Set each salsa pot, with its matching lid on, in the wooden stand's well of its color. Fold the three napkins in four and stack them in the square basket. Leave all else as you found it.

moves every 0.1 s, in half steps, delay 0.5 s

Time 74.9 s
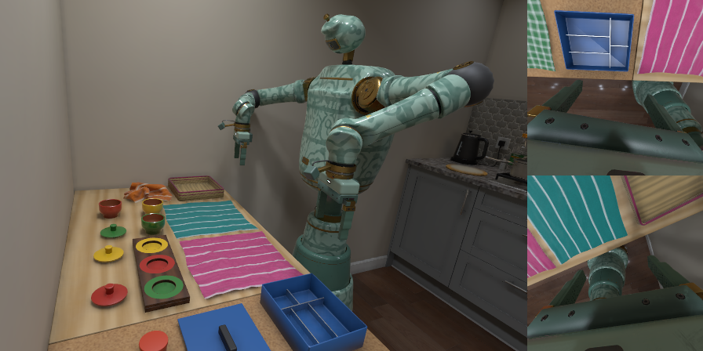C516 R483583578501600500473500596110e489520649 L548580424500600499473501596110e610489428

hold
B501500503
B503500510
L500500500 B506500520
B510500530
B513500539
B515500548
B517501555
R502498500 B520501562
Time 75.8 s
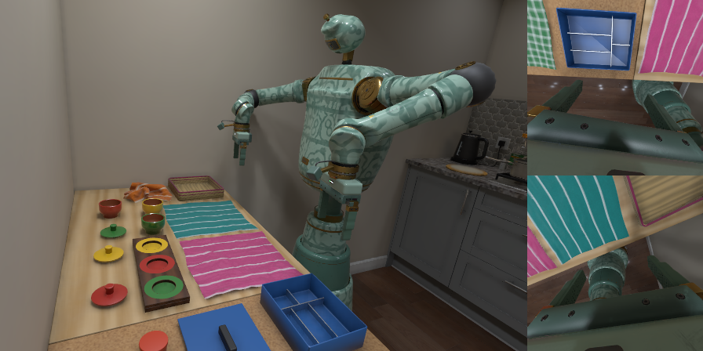C516 R482583576501600500471500596110e487520648 L550579424500600499471501596110e612489428

B522501569
B523501573
B524501576
B525501579
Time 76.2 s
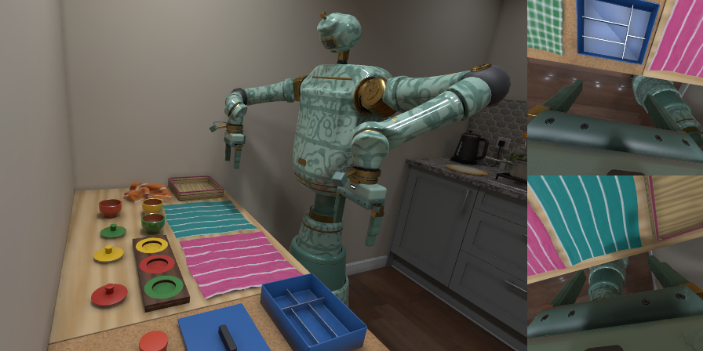C516 R475583561501600500459500591110e473520635 L563580419500600499459501591110e622489431

B525501580
B525501579
B525501578
B524501576
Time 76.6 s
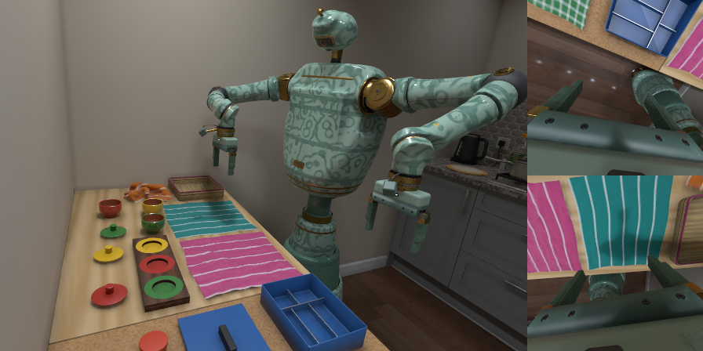C516 R470583538501600501443500582110e452520608 L581580414500600499443501582110e639489438

B522501572
B521501566
B519501558
B516501552
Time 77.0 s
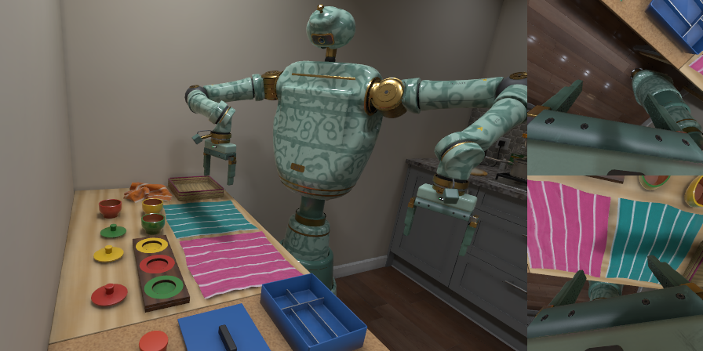C516 R469583504501600501423500564110e435520571 L610580415500600499423501564110e658489451

B514500544
B511500535
B508500525
B505500515
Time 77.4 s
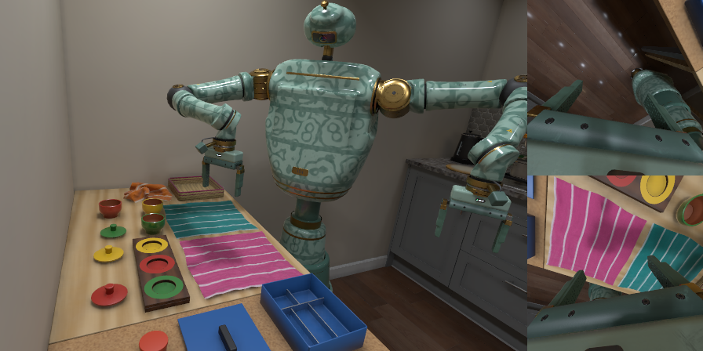C516 R476583477500600501411500546110e428520535 L632580420500600499411501546110e671489467

hold
hold
B500500500
hold
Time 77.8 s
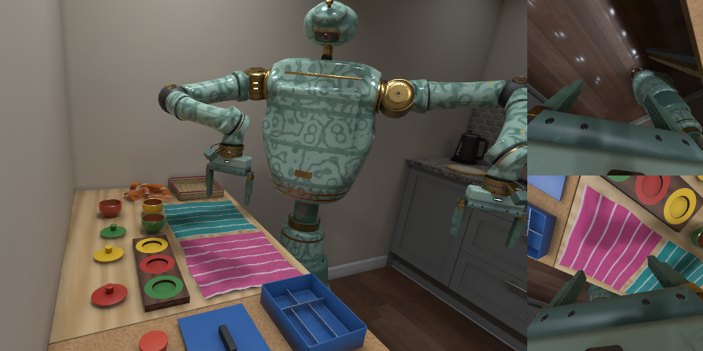C516 R482583463500600501406500535110e428520512 L645580426501600500406501535110e678489478

R502500502500502498500
R505502507503506494500
R506502511506508491500e495500507
R510502516506512487500e492498511
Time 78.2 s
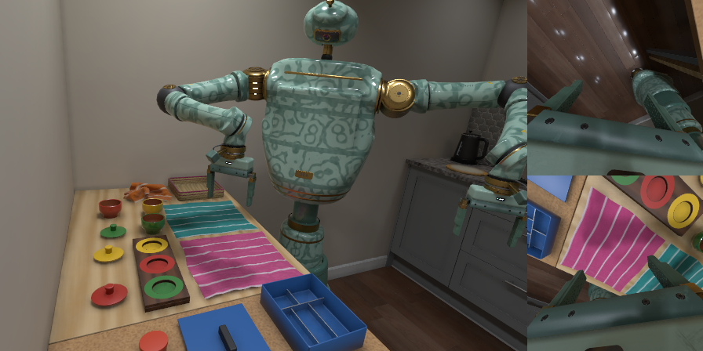C516 R483583461500600501406500533110e428520507 L646580426501600500406501533110e679489480

R513502518509516483500e491500515
R516500523511520480500e491502519
R518498525512526478500e488502524
R522496526514530474500e485502528
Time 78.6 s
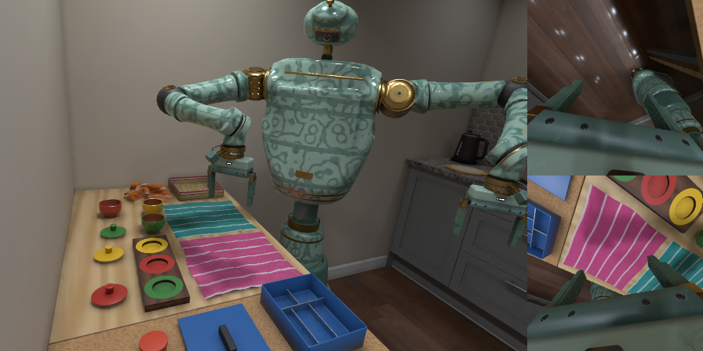C516 R484583462503600502407502536110e428521508 L646580426501600500406501533110e679489480

R524490524517534468500e485500530
R527484523518540466500e484500536
R529480519522546465500e484500538
R530472515525550462500e485500540
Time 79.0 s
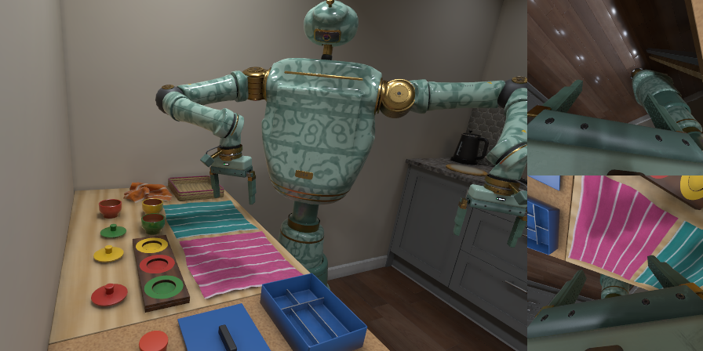C516 R487584466517598508413511549110e426520511 L646580426501600500406501533110e679489480

R525464506527554460500e485498542
R520456499530560456500e484496548
R514450488534566455500e483494552
R504444478536570453500e485492554
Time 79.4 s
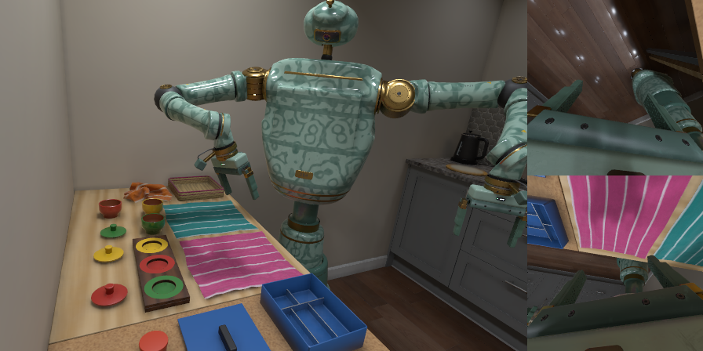C516 R492581471542590512435521573110e423521517 L646580426501600500406501533110e679489480

R491442466538574452500e487492555
R475440455543578450500e489490555
R454442448545580449500e490486557
R435446442548584445500e492484560
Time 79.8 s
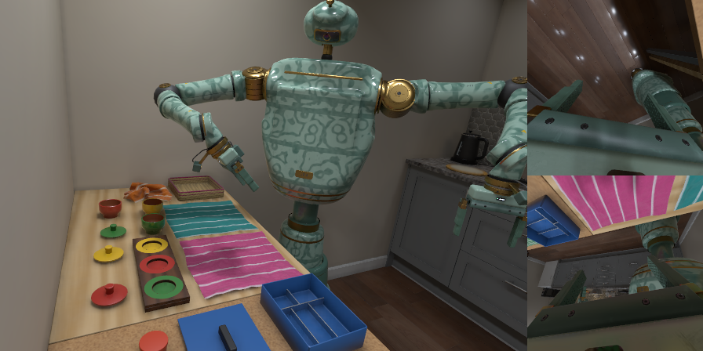C516 R498573471571570504479516596110e419520527 L646580427501600500406501533110e679489480

R414456443550586443500e494482558
R391466445552588442500e496478560
R372478454550590441500e500478559
R358490466551592439500e501470557
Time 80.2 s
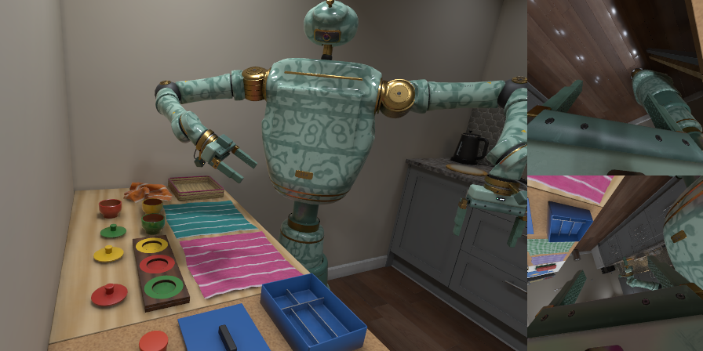C516 R494560463586544475535482592110e416518538 L646580427501600500406501533110e679489480

R346504485551592439500e505472556
R337516503549592439500e507472556
R338526526547592439500
R344534547543592438500
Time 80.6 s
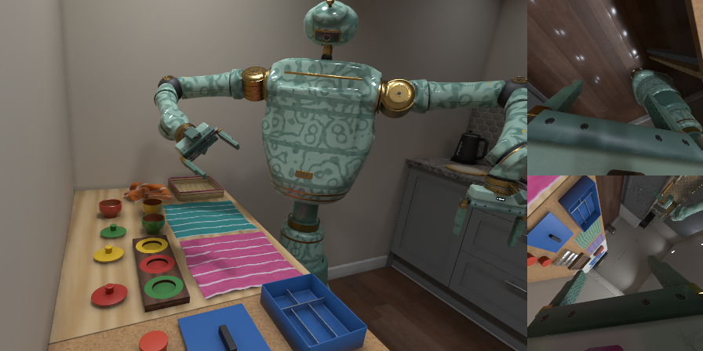C516 R473552451571527435562433540110e415514551 L646579427501600500406501533110e679489480

R355540567540590440500
R368542586540590444500e513460545
R386544601537588445500e515464541
R406542612533584447500
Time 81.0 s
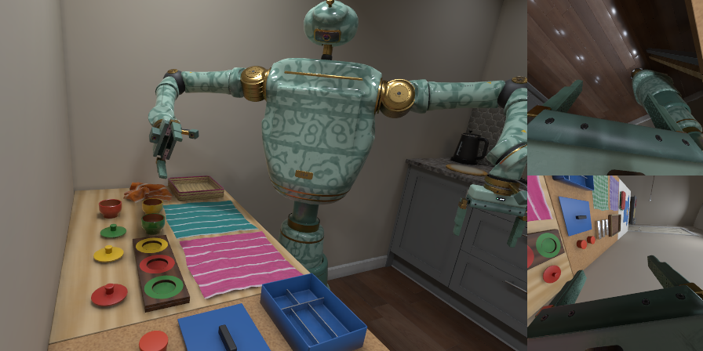C516 R439554449529534411528407474110e416507563 L646580427501600500406501533110e679489480

R425538619533582451500
R445530623530580454500
R464522622528576456500
R479516616527570460500e518468525
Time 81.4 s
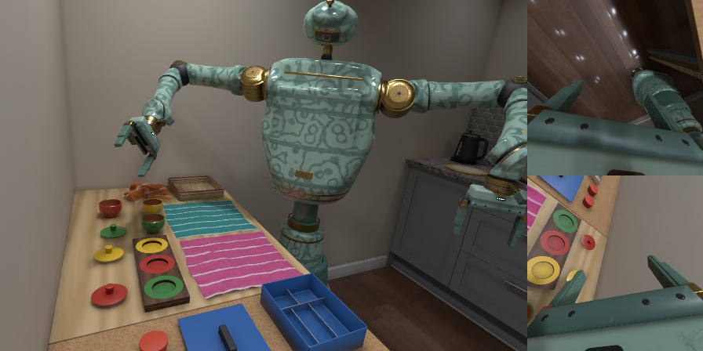C516 R409563465489557419459423451110e419499573 L646579427501600500406501533110e679489480

R492512610524566463500
R504506600522562467500
R516500590521556469500
R521494581519550471500e516474513
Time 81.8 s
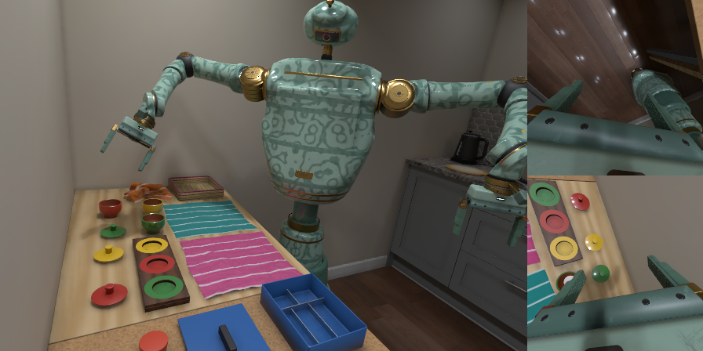C516 R394570492473580447413456478110e422490581 L646580427501600500406501533110e679489480

R523490569516544474500e516480513
R523488559516540478500e514480511
R522488548513534480500e511480506
R522490540511528484500e509484506
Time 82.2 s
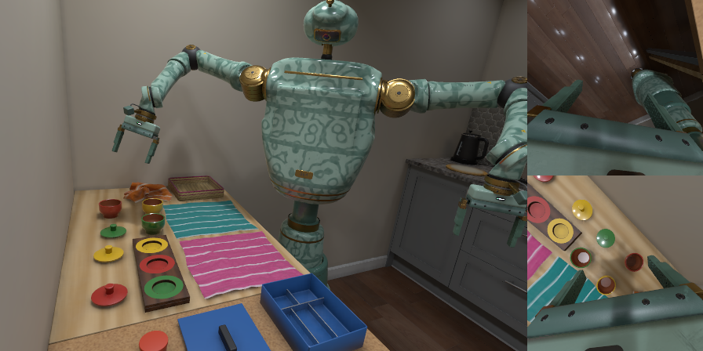C516 R393572515478594475404482520110e427483586 L646580427501600500406501533110e679489480

R519490532508522487500
R516490525508518489500
R511492518505512493500
R507496509503506496500
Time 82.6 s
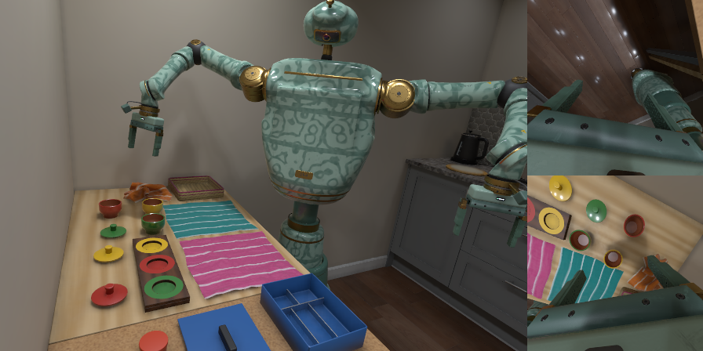C516 R398570529490599492413495549110e430477588 L646580427501600500406501533110e679489480

R504498503502502498500
hold
R500500500
hold
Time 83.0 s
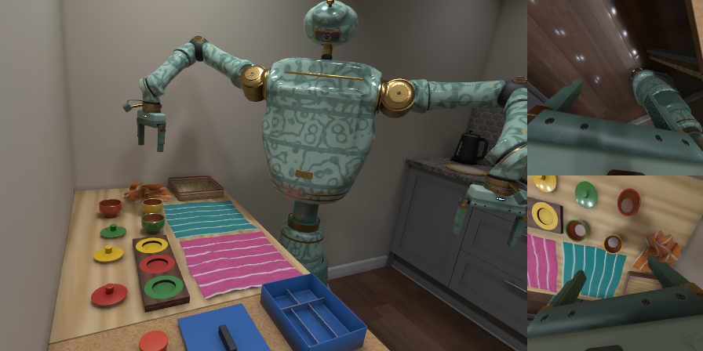C516 R402568536499600499422499563110e432473589 L646580427501600500406501533110e679489480

hold
R500504500 L500504500
R500514500e500500488 L500514500e497506495
R500528500e500504478 L500528500e495514493
R500540498500500498500e500512476 L500540500e493522491
R500548498e496520475 L500550500e494530489
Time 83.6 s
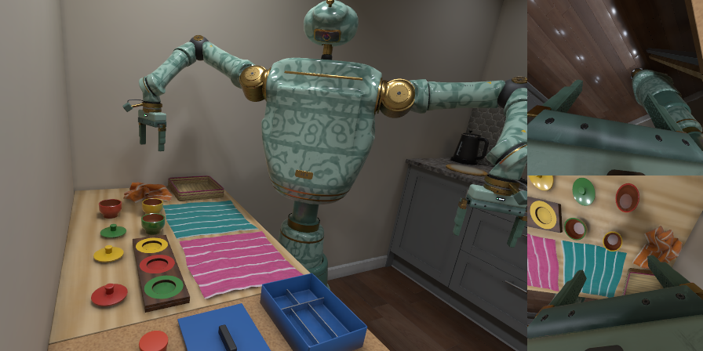C516 R403567536500600500423500564110e433473589 L646580427501600500406501533110e679489480

R500546500e497524479 L500546500e494528489
R500538500e501524484 L500538500e493524491
R500538502e502526486 L500538500e493524491
R500538500e502528486 L502540500e493526491
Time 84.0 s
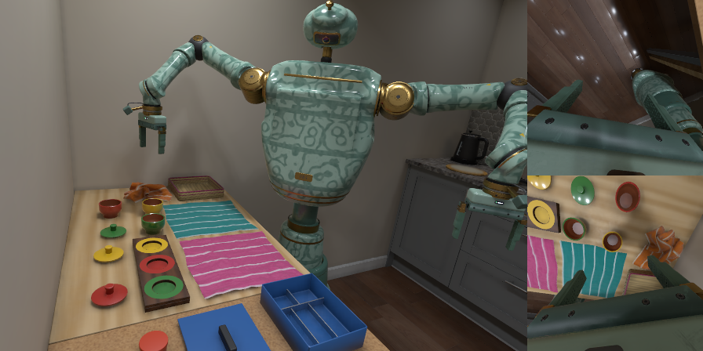C516 R403571537500600500423500564110e432473587 L646583427501600500406501533110e678491479

R500540500e502528486 L500538500e493526491
R500540500e500528486 L500540502e491526490
R500538500e500528486 L500538502e492524488
R500538502e500528486 L502538500e492524488
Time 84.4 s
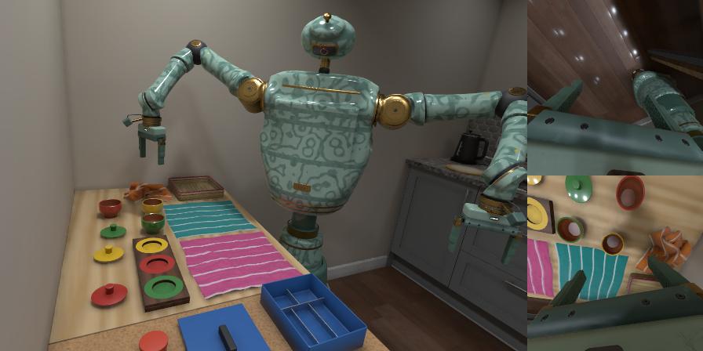C516 R403581536500600500423500564110e432478582 L646593426501600500406501533110e677497477

R500536500e502528486 L500536500e492522488
R502536500e502528486 L500536500e490522488
R500536502e502528486 L500536500e490520488
R500536502e502526486 L500534500e488518488
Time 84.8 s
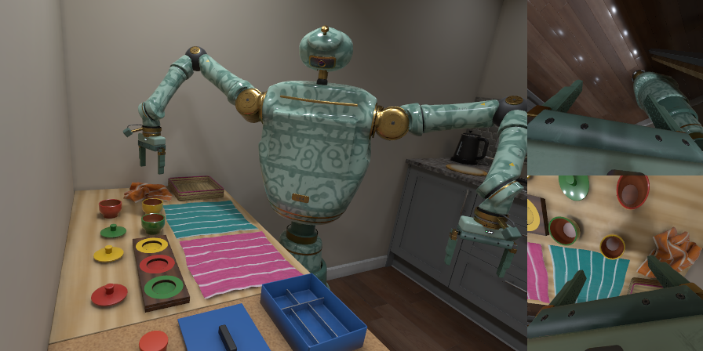C516 R403590536500600500423500564110e432484579 L646602426501600500406501533110e675502475

R502532500e506524487 L500530500e486514489
R502520500e510518489 L500520502e485506491
Le489498494
hold
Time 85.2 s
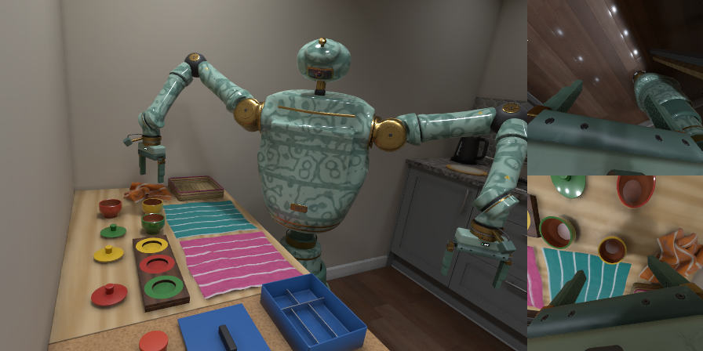C516 R403598536500600500423500564110e432490576 L646610426501600500406501533110e674507472

hold
L502502500
hold
R500502500
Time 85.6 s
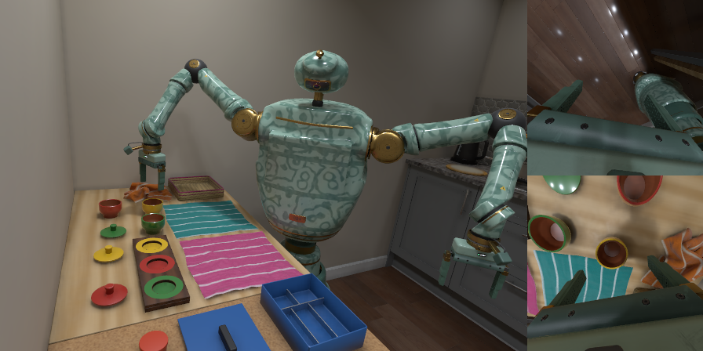C516 R403605536500600500423500564110e434496573 L646617426501600500406501533110e671510470

R500512500
R502522498500500502497
R503534496
R503542496
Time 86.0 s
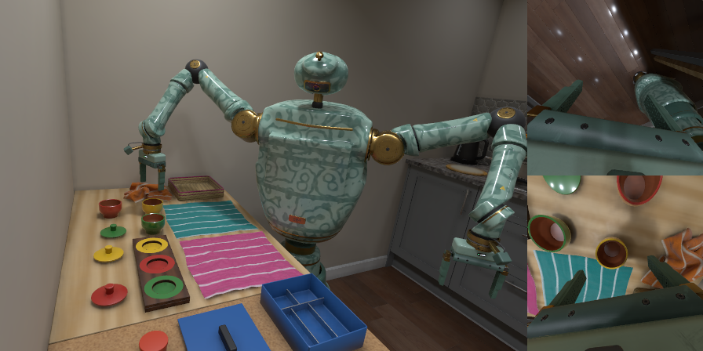C516 R403605536500600500423500564110e434496573 L646617427501600499406501533110e670510470

R503546496
R503546496
R503546496
R502544498500500500497
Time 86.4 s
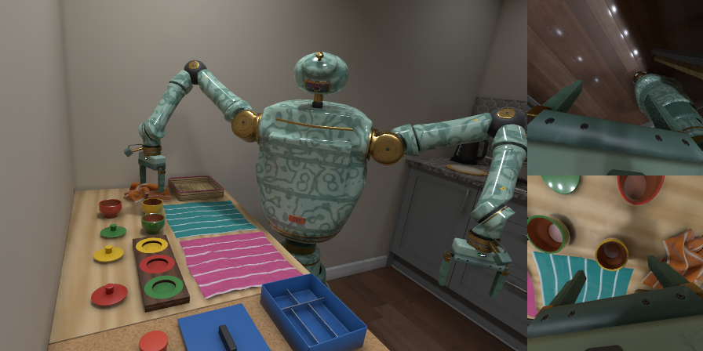C516 R403607536500600500423500564107e433497572 L646617427501600500406501533110e670510470

R500542500500500500497
R500538500
R502530500
R500518500
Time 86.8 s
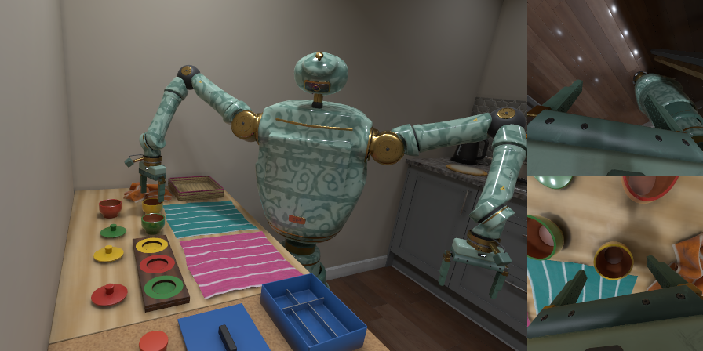C516 R404616535500600500423500564107e427503569 L646617427501600500406501533110e670510470

R500508500
hold
hold
R500500500500500500495
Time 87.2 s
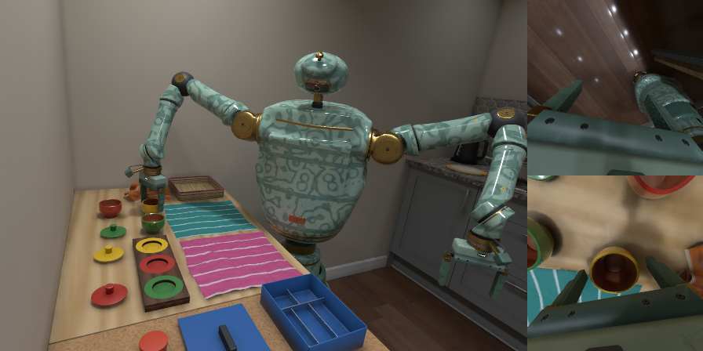C516 R404627535500600500423500564104e423509567 L646617427501600500406501533110e670510470

hold
R500500500500500500495
hold
R500498500500500500495
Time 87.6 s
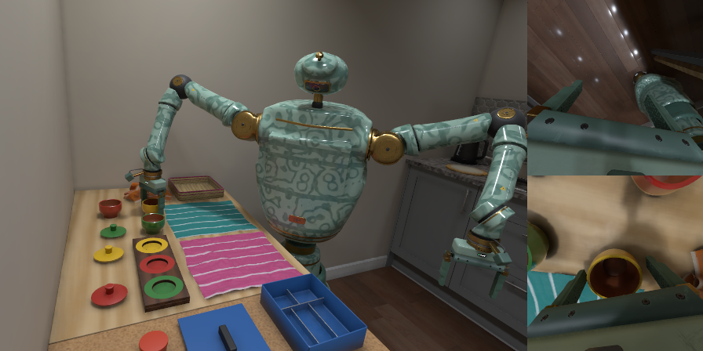C516 R404629535500600500423500564104e422511566 L646617427501600500406501533110e670510470

hold
R500500500500500500495
hold
R500500502500500500495
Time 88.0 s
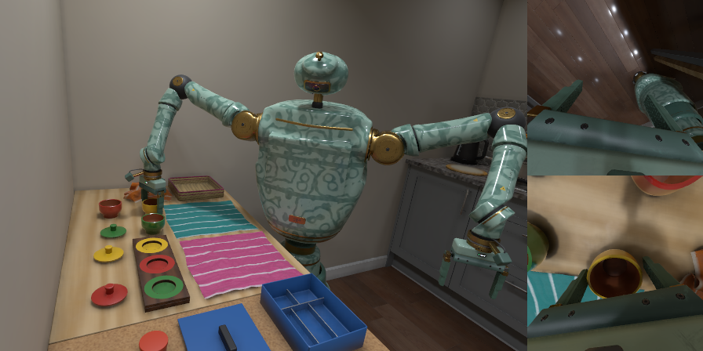C516 R404629535500600500423500564094e421511566 L646617427501600500406501533110e670510470

hold
R500498500500500500495
hold
hold
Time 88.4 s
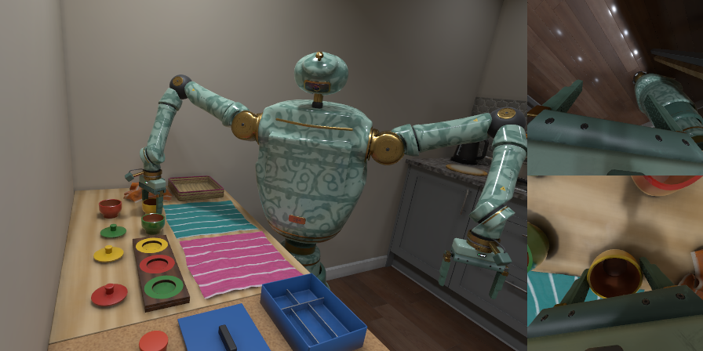C516 R404629535500600500423500564084e421511566 L646617427501600500406501533110e670510470

hold
R500482500500500500495
R500460500
R502440500
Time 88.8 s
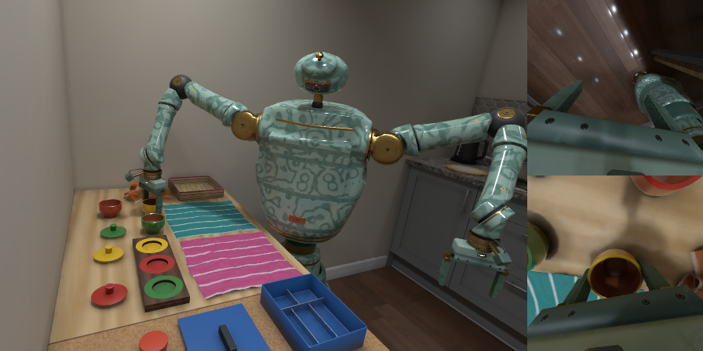C516 R404629535500600500423500564077e421511566 L646617427501600500406501533110e670510470

R502428500
R504426490
R508432475
R515450456
R520468440
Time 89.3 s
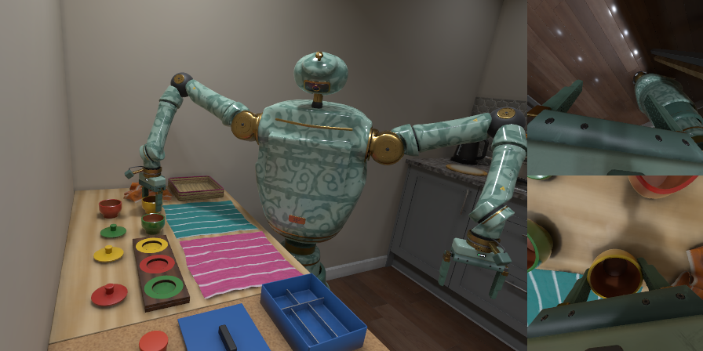C516 R404625535500600500423500564077e423508567 L646617427501600500406501533110e670510470

R522484431
R524494427498500500500
R524500427
R524500427
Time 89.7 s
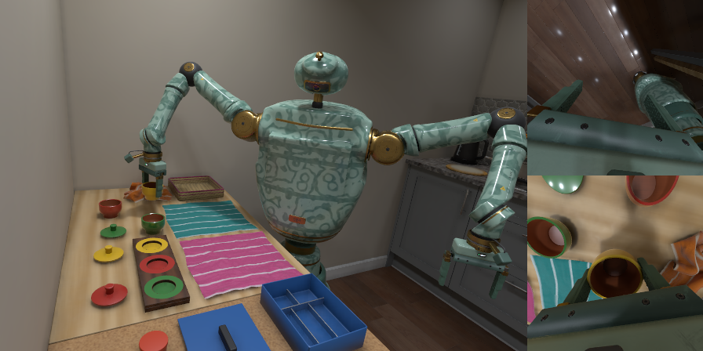C516 R405610532500600500423499564077e430498569 L646617427501600499406501533110e670510470

R525500425
R525500425
R524500427
R524498429
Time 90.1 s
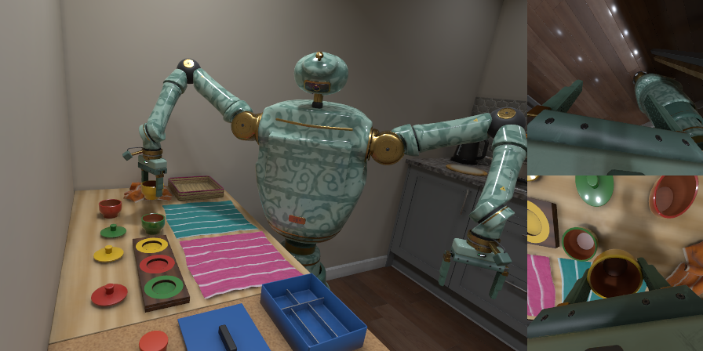C516 R409605518500600501423499564077e428496562 L646617427501600500406501533110e670510470

R524498427
R522498427
R522500427
R524504427
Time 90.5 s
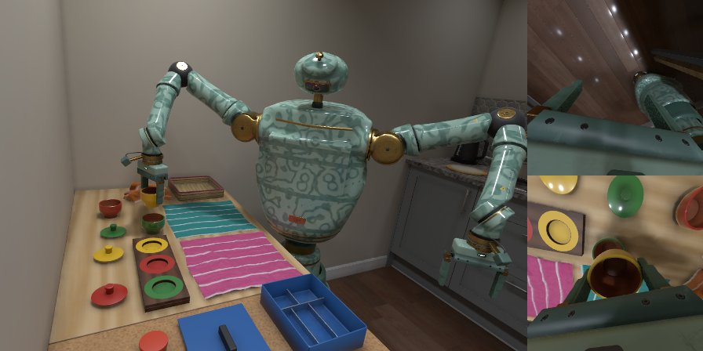C516 R415606501500600500423499564077e423500553 L646617427501600500406501533110e670510470

R523520433
R520536440
R513550460
R506554479
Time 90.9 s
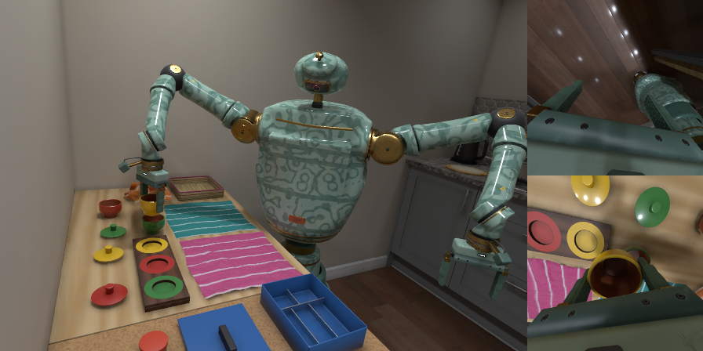C516 R420606486500600501423499564077e419504541 L646617427501600500406501533110e670510470

R501544494
R500530500
R500514502
hold
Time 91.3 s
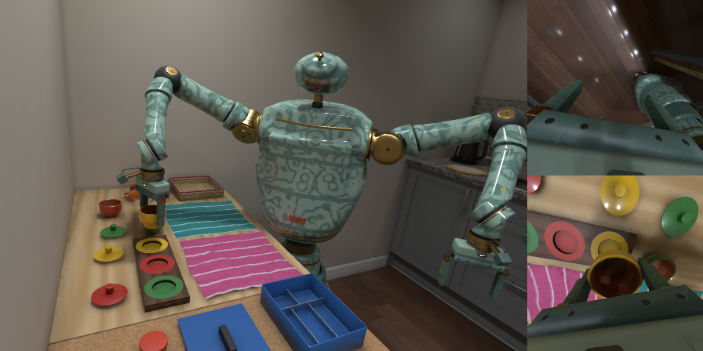C516 R425610471500600501424499564077e420506524 L646617426501600500406501533110e670510470

hold
hold
R500500500
hold
